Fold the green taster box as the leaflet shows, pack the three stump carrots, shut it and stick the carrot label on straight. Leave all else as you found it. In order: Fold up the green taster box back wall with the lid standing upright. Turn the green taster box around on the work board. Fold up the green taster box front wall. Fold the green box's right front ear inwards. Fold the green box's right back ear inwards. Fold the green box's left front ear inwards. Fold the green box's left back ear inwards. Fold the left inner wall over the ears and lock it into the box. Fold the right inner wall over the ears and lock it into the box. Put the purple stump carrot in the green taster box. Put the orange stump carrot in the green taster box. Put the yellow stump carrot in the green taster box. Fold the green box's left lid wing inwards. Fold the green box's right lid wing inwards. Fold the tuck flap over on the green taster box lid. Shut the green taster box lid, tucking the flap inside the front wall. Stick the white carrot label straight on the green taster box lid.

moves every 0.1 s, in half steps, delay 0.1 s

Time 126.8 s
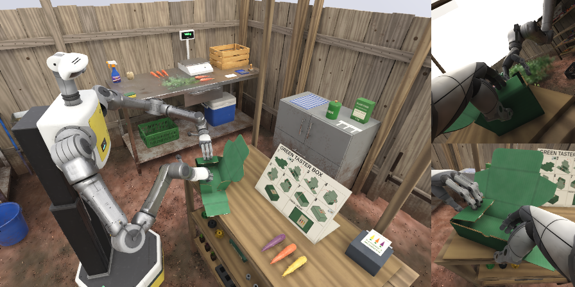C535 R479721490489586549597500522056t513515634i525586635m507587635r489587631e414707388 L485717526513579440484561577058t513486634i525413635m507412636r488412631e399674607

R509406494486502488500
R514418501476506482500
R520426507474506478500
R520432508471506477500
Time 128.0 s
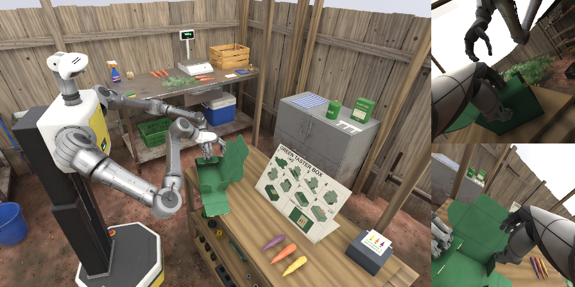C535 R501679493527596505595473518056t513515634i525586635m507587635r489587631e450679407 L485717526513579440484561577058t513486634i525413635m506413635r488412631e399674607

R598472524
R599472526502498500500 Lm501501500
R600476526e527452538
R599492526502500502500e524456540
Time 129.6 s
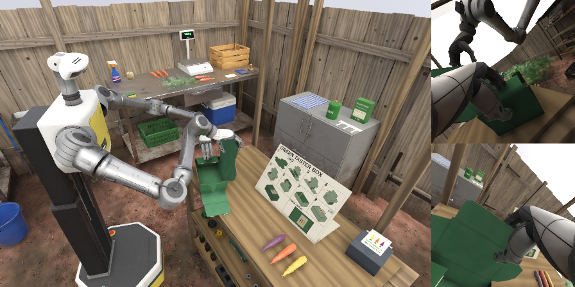C535 R517679499528596506594471518056t513515634i525587635m507587635r489587631e455674414 L485717526513579440483561577058t513486634i525413635m507412635r488412631e399674607

R428484485500500492500
R426490483500500492500e486518482
R426494485502500491500e485518483 Lm499502500
R439498487501500494500
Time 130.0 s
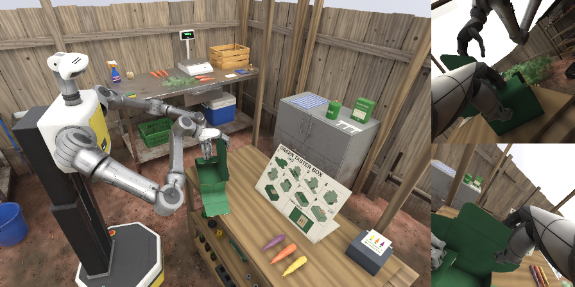C535 R502676496535593507592464518056t513515634i525587635m507587635r489587631e452678410 L485717526513579440484561577058t513486634i525413635m507412635r488412631e399674607

R468498492
R489500498500500500500 Lm500501500
hold
R500500498
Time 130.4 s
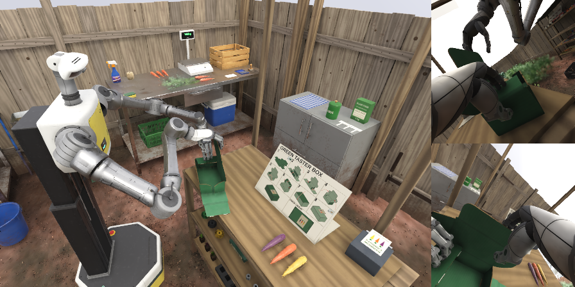C535 R496676495537593508591462517056t513515634i525587635m507587635r489587631e450680408 L485717526513579440484561577058t513486634i525413635m506413635r488412631e399674607

hold
L500502498502500502500t500501500i500498500m500499500r500497500
L503508495507502503500m500498500
L505512495515504503500t500499500i500501500m500501500r500501500
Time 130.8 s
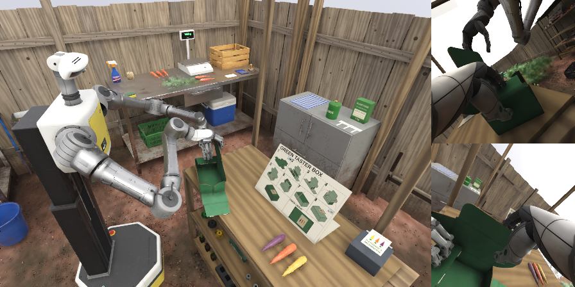C535 R496676495537593508591462517056t513515634i525587635m507587635r489587631e450680408 L485718526512580441483561578059t513487634i525412635m506412635r488411631e399674607

L505512493523502504500m500502500e530464498
L500510492529500505500t501497500i500503500m500501500
L499508494529500505500t500496500m500501500r500505500
L499508494527500505500t500493500i499503500m500502500
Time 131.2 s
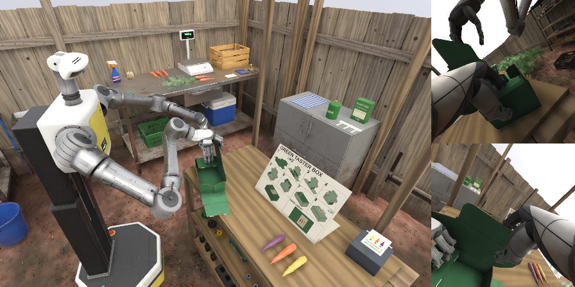C535 R497677495537593508591462517056t513515634i525587635m507587635r489587631e450680408 L486721525509589455483546587056t513485634i525413635m507412635r488413631e404667607

L499508496527500505500t500493500i499504500m500503500r500504500
R498498498 L499508496527500505500t500494500i499504500r500503500
L500508498527500505500t500495500i500505500m500503500r500504500
L500506498525500505500t500496500i500505500m500503500r500504500
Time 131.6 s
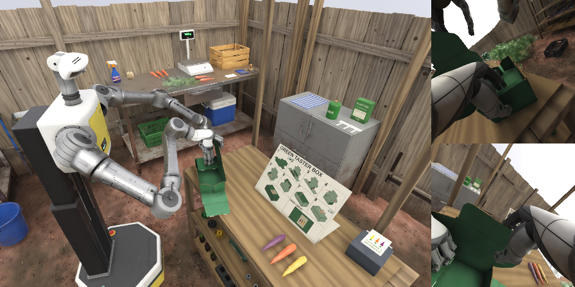C535 R496676495537593508591462517056t513515634i525587635m507587635r489587631e450680408 L486723526505596473481528594046t514478634i525416635m507414635r488418631e409658607

L500504498523500504500t500496500i500505500m500504500r500504500e530464486
L498506498521500502500t500496499i500505499m500504499r500504500
L498506500519500503500t500496499i500505499m500504499r500504500
L498504500519500503500t500496500m500503500r500501500
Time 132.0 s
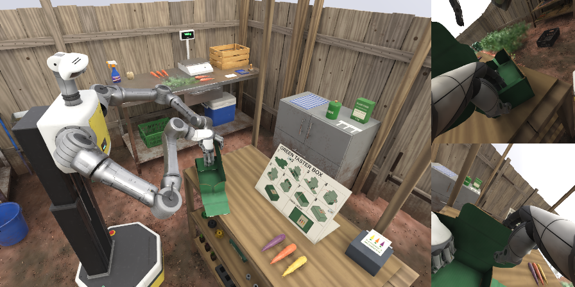C535 R497676495537593508591462517056t513515634i525587635m507587635r489587631e450681408 L486725526502599488481512597037t515473633i525421635m507419635r489422631e414651605

L498504502517500503500t500498500r500501500
L498504502515500503500t500498500i500503500m500502500r500501500
L499504504513500504500t500498499i500504500m500503500
L499502504511500502500t500498500
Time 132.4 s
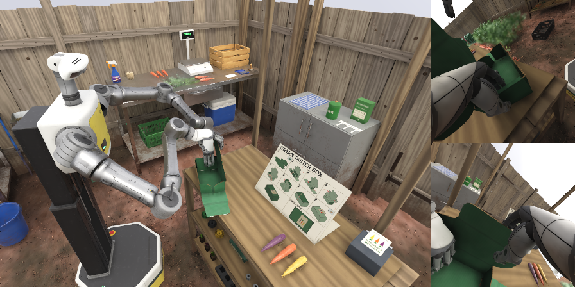C535 R496676495537593508591462517056t513515634i525587635m507587635r489587631e450681408 L486726527499600500481500598031t515470633i525424634m506422635r489424631e418647602

L499500504504500499500t500498500r500501500
L497500505496500499500t499498500i499503500m500502500
L497500507491500498500t500498500i499503500r500501500
L497500507491500498500t500498500i499504500m500502500r500501500
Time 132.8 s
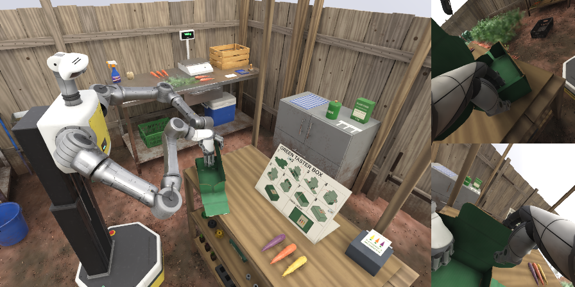C535 R497676495537593508591462517056t513515634i525587635m507587635r489587631e450681408 L486726528499600501481499598027t516468633i525425635m506424635r489425631e418647602

Lt500497500i500504500m500503500r500501500
Lt500496499i500505499r500501500
Lt500495499i500506499m500504499r500502500
Lt500493498i499506499m500504499
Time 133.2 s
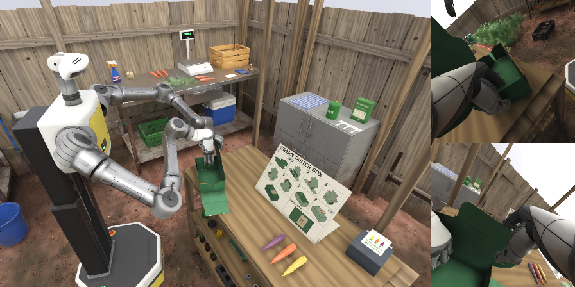C535 R496676495537593508591462517056t513515634i525587635m507587635r489587631e450681408 L486726529500600497481502598022t516465633i525428635m506426635r489426631e417648603

Lt500493498i499506499
Lt500491498i499506499r500502500
L497496496t500491497i500506498m500503499
Lt500490497i500507498r500502499
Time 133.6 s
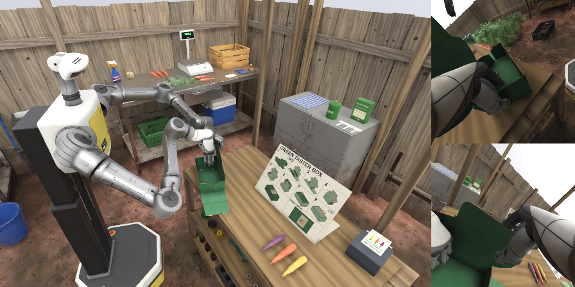C535 R497676495537593508591462517056t513515634i525587635m507587635r489587631e450681408 L486726529500600498481502598018t516463633i524430635m506429635r489428631e417648603

L497498496t500489497i499509498m500504500r500502499
Lt500487496m500504499
Lt500486496i499509498
Lt501484495i499510497m500505499
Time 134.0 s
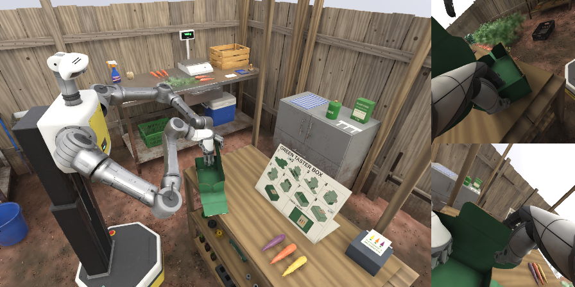C535 R497676495537593508591462517056t513515634i525587635m507587635r489587631e450681408 L486726529500600498481502598016t516463633i524431635m507430635r489430631e417648603

Rt499495501i500508499m500503500 Lt501483494i499511497
Rt496478500i500526495m500517498r500509499 Lt501482493i499512496m500506498
Rt494460491i500542486m500534491r500528494 Lt501481493i499513496r500502500
Rt494457484i500546479m500548481r500540487 Lt501480493i498513496m499507498
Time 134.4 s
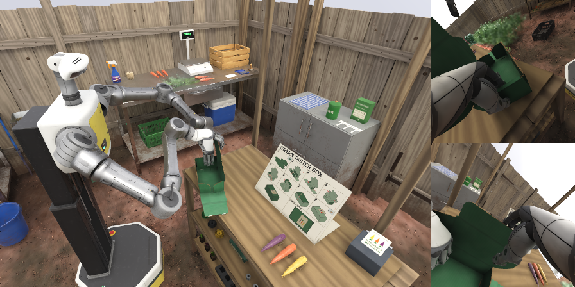C535 R497677495537593508591462517082t510501635i525603633m507596635r489592631e450681408 L486726529500600498481502598015t517462633i525432635m507431635r489430631e417648603

Rt496467481i499531482m500535483r500544479 Lt501479492i498513496
Ri500516488 Lt501478491i498514495r500502500
Ri500505495m500509492r500515490 Lt501477491i498514495m500507498r500503499
Rr500506496 Lt501477491i498515495
